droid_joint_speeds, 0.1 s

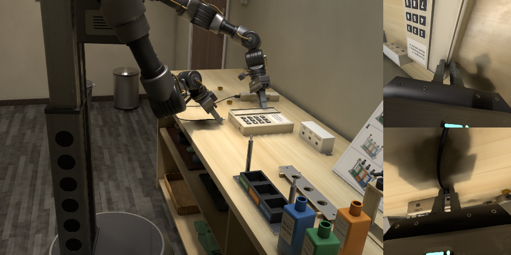R joints 24 -3 -86 83 47 -72 30, 443 90 20, 60 12 -79, -19 98 0, 13. L joints 62 22 -82 49 -51 9 122, 641 158 49, 14 -52 -84, -16 83 -54, 14. Torso joints 839. Base. Camera 186 -1371 615, 10 91 -40, 100 -8 5

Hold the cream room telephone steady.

[-0.03, 0.00, 0.26, -0.06, -0.23, 0.08, -0.02, 1.00, 0.00, 0.00, 0.00, -0.01, 0.00, 0.00, 0.00, 1.00, 0.000, 0.000, 0.000, 0.00]
